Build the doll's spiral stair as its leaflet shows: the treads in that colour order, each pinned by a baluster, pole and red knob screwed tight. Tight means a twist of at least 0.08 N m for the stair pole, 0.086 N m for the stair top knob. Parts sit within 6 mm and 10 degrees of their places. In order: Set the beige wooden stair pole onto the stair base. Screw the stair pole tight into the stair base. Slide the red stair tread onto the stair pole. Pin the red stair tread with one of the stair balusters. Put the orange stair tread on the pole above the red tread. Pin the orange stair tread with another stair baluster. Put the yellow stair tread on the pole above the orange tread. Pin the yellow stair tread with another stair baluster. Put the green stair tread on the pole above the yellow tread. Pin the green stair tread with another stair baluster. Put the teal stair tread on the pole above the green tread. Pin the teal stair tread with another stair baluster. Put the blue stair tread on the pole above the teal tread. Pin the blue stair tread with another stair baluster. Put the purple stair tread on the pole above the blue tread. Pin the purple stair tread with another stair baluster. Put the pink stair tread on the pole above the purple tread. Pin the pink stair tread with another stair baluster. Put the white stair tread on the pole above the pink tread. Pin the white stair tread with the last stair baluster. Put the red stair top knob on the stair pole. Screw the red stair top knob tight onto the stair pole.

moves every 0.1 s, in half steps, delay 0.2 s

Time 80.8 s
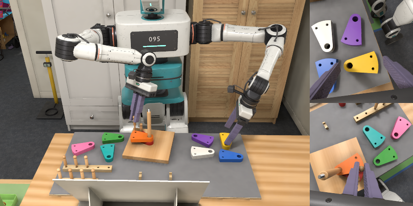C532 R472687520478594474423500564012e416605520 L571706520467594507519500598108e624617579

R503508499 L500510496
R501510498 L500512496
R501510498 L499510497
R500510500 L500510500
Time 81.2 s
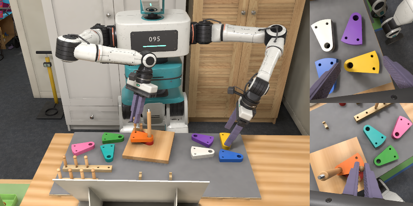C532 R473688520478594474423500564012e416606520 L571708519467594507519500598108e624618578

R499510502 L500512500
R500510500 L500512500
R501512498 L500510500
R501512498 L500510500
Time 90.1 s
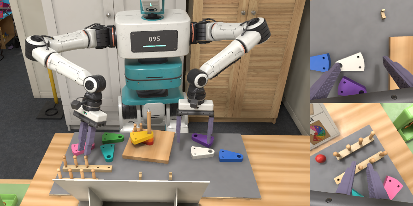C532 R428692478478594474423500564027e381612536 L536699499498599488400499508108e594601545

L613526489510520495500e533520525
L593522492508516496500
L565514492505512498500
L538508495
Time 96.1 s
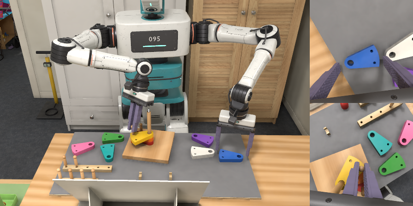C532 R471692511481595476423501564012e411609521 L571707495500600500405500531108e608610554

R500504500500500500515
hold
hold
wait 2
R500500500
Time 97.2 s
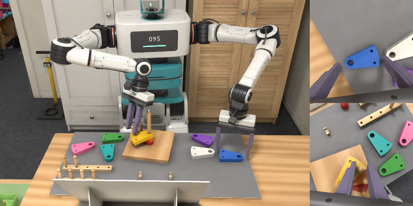C532 R470691510482595476423501563027e410609521 L571707495500600500405500531108e608610554

R448474474525472484500
R439504481529468485500
R440528506533464487500
R449538534535460487540
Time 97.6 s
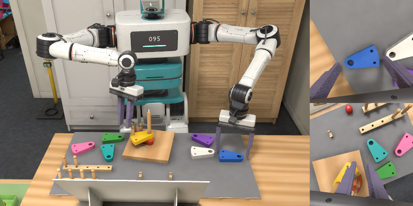C532 R462682505493599486414501551027e394608528 L571707495500600500405500531108e608610554

R461542571540456489540e461530526
R471546594544456491540e477528515
R482558583536464494540
R487568559524474498540
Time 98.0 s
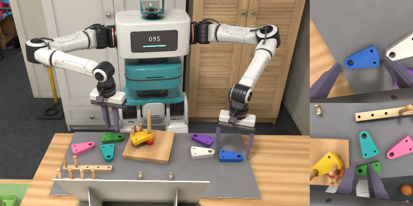C532 R451690512503599513403500523027e381615536 L571707495500600500405500531108e608610554

R493560531515486501540
R498544510506494500540
R500524500502498501540
R500508500500500500540
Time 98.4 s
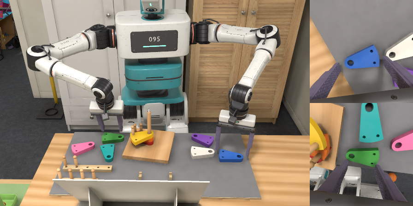C532 R448703526501594534400500503067e381623535 L571707495500600500405500531108e608610554

R500500500500500500525
hold
hold
hold
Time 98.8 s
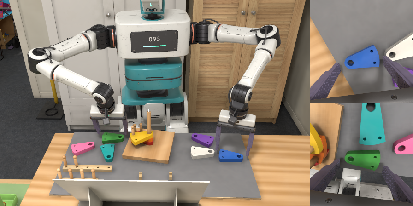C532 R448706526501594535400500502107e382624535 L571707495500600500405500531108e608610554

hold
hold
R500510500
R498522499
R498530499
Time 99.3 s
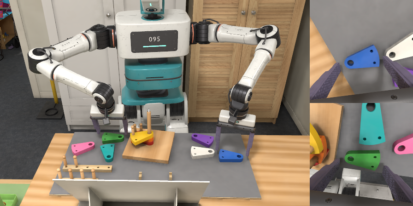C532 R448706526501594535400500502108e382624535 L571707495500600500405500531108e608610554

R500532500
R500524500
R500514500498500499460
R500506500498500499460
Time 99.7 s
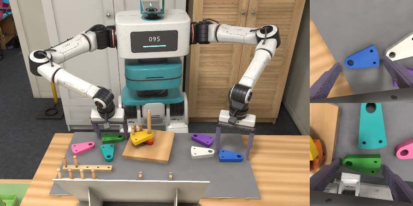C532 R447712526501594535400500502108e383627534 L571707495500600500405500531108e608610554

R500502500500500500460
hold
R500500500500500500460
R500500500500500500490
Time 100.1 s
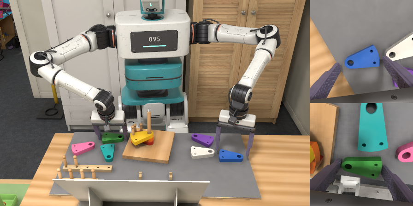C532 R447714526501594534400500502096e383628534 L571707495500600500405500531108e608610554

R500496500500500500490
R500480500500500500490
R500458500500498500500
R500430500500494500500e496462500
R500406500500490500500
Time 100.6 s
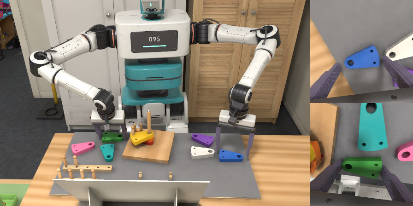C532 R447712526501594534400500502096e382627535 L571707495500600500405500531108e608610554

R503390499502486501500
R506386496502484501500
R521390489502474501500
R541398481502462501500e561452463
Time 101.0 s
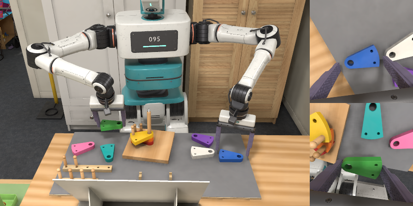C532 R448693526499594534400500495096e382618535 L571707495500600500405500531108e608610554

R562414470501452503500e591450451
R579430461499442502500e614440453
R589446456500438500500e627436464
R592460453498440499500e629448475
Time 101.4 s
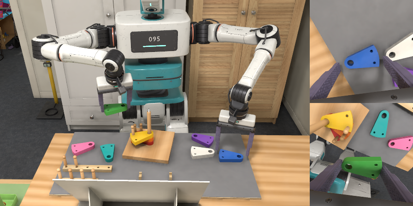C532 R456670521489594533405500468096e394608528 L571707495500600500405500531108e608610554

R587474456498450499500e617472484
R574486461498462499500e597490491
R550506474499476497500
R527522484499488497500
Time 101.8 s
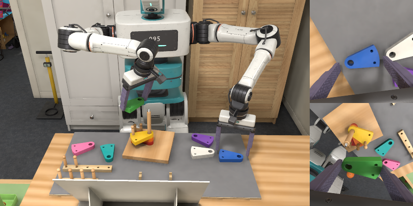C532 R476660512475594525428500430096e422597522 L571707495500600500405500531108e608610554

R509520493498494499500
R501508498
hold
hold
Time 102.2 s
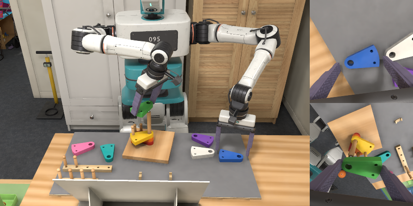C532 R483663508473594522438500422096e431599521 L571707495500600500405500531108e608610554

R501512498
R503522499
R502526501
R500528500
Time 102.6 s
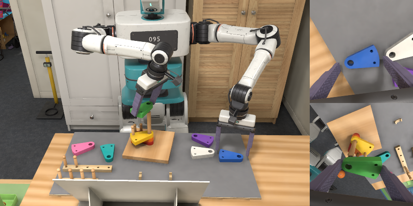C532 R483664508473594521438500422096e431599520 L571707495500600500405500531108e608610554

R498534499
R500542500
R500558500
R500574500
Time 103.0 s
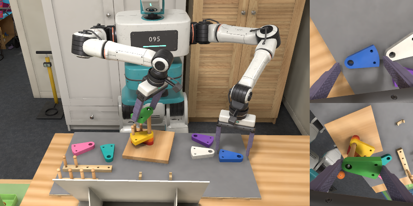C532 R483671508473594521438500422096e431603519 L571707495500600500405500531108e608610554

R500578500e505534493
R501572498e504532495
R501558498500500496500e495528496
R500542500500500494500
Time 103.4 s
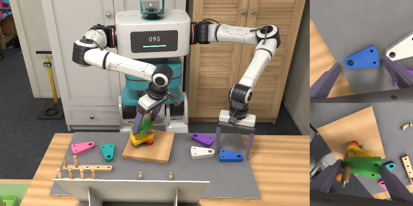C532 R483686508472594522438500422096e432610518 L571707495500600500405500531108e608610554

R500520500
hold
hold
R501500498500500500512
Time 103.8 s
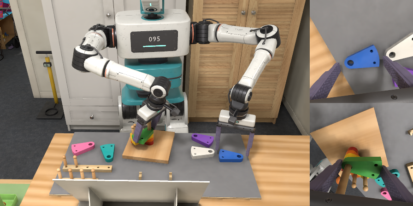C532 R483695508475594522438502422096e431615517 L571707495500600500405500531108e608610554

hold
hold
R500500500
R500496500
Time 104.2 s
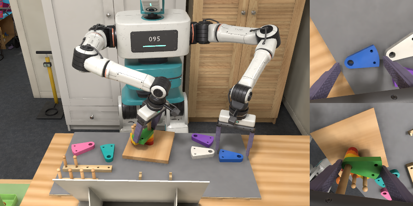C532 R483695508475594522438502422101e431615517 L571707495500600500405500531108e608610554

R509484493
R518468485499504497500
R522446474496510494500
R518434464494514493500
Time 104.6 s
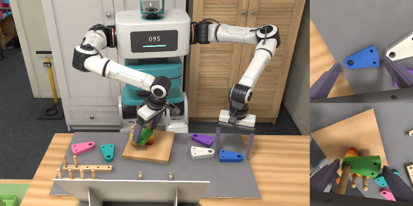C532 R484694507475594522438502422108e432614517 L571707495500600500405500531108e608610554

R494444459492520493500
R462464460489524489500
R429490461484532486500
R406512465478540485500e369494524
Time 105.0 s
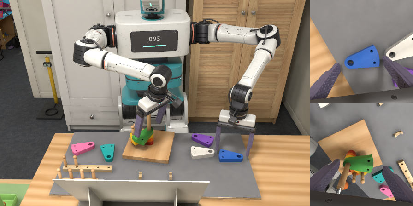C532 R486681500482596520430501429108e431609518 L571707495500600500405500531108e608610554

R395522467475546486500e361494540
R392524468473548486460
R390524468470550489460
R388524467469550491460
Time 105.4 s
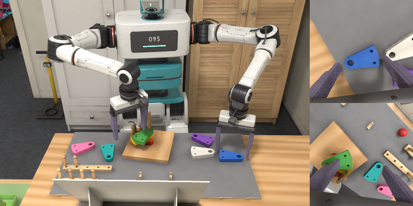C532 R467682492497600507412500452108e404607523 L571707495500600500405500531108e608610554

R387524466470548495500
R387524466473546498460
R390522468477540500460
R399520473480532503465e453516551
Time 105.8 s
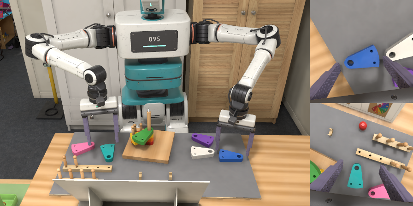C532 R442688484502599483401500488081e380611538 L571707495500600500405500531108e608610554

R422514480484522503500e468506539
R447508487490514503500
R474504495
R493502497499502502500
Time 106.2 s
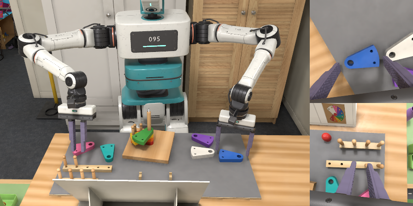C532 R421692478496595468401501513027e369614549 L571707495500600500405500531108e608610554

hold
hold
R499512502
R499524502
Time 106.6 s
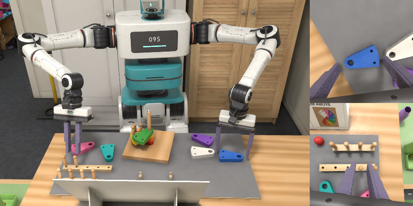C532 R418692477494594466401500517027e368614551 L571707495500600500405500531108e608610554

R500534500
R500538500
R500534500
R500526500
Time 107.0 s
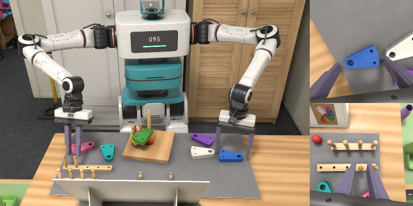C532 R417697477494594467401500517027e368616550 L571707495500600500405500531108e608610554

R500518500
R500510500500500500473
R500506500
R500502500
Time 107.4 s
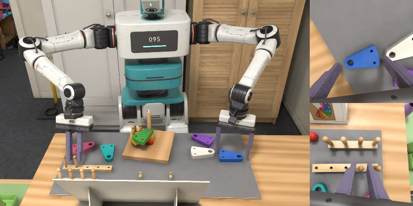C532 R417703477494594467401500517027e369618549 L571707495500600500405500531108e608610554

hold
hold
hold
R500498500
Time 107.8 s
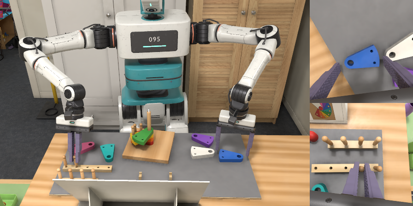C532 R417704477494594467401499517012e369618549 L571707495500600500405500531108e608610554

R500484500
R502468501
R504454501
R509444503
R531438514
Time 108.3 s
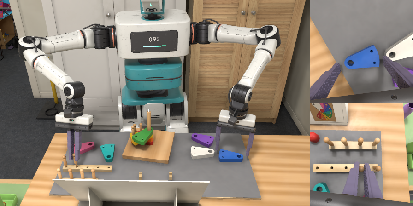C532 R418700478494594467401500517012e368617549 L571707495500600500405500531108e608610554

R557438525
R582452537500500500500e528466470
R597468543
R602478547
